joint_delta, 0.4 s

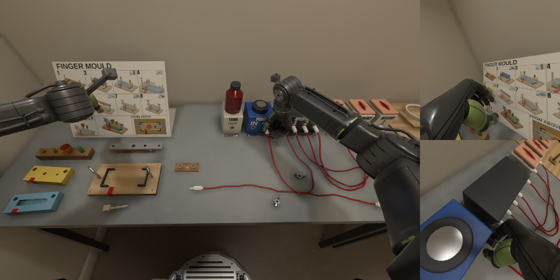R joints 68 33 -70 69 58 -90 118, 595 -239 49, 5 45 -89, 13 -89 -44, 8, tips 16 36 124, 17 60 126, 4 59 125, -13 52 122, -28 53 110. L joints 101 65 -106 119 30 -86 116, 540 366 221, 46 8 -89, -56 -75 -35, 25, tips 15 -27 125, 21 -66 125, 4 -67 125, -12 -67 122, -28 -69 109. Torso joints 461. Base. Head 0 50. Camera 101 1 576, 64 0 -77, 0 -100 0

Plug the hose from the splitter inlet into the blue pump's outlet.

R506484501471501495501492t506542475i502472487m500485493r500500500l500500500 L500499500498500501500501t500500500i500499500m500500500r500500500l500500500 B500500500
